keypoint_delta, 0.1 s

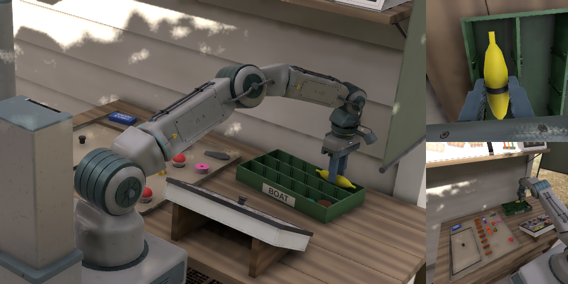R 392 834 1684, -1 100 0, -70 -1 -71, 27. Base. Camera 895, 3 41 91, 100 -7 0

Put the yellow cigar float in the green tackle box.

R500523500497500496504500504 B500500500
